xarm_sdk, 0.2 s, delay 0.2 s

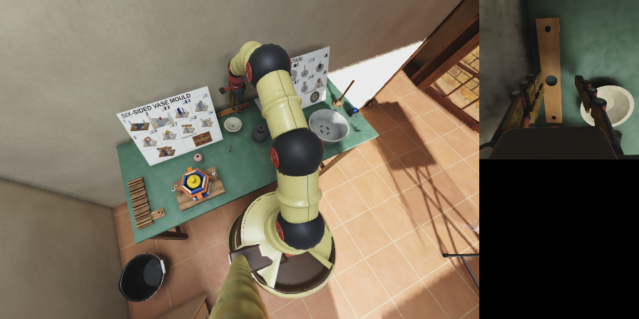R 755 4 51, 6 1 -100, -98 -19 -6, 56. Camera 39 176 904, 40 -11 -91, -26 -97 0
arm.set_servo_cartesian([754.9, 3.7, 51.3, -176.5, -0.2, -79.2])
arm.set_gripper_position(359)

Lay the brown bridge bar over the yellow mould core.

arm.set_servo_cartesian([763.8, 14.2, 35.0, -176.6, 0.1, -79.7])
